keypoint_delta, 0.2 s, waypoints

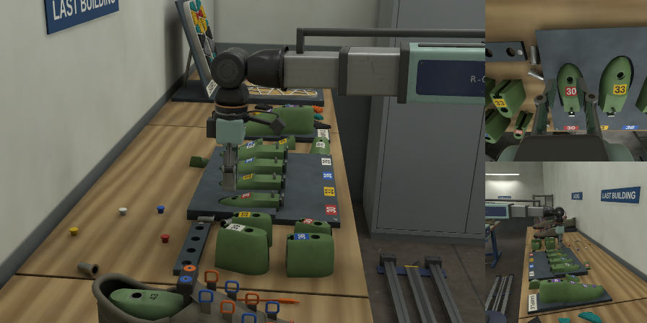R -17 445 1136, 0 100 -1, 9 1 100, 34. Camera 517, 1 34 94, 100 -2 0

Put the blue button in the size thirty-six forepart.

R416498493500500497500499506
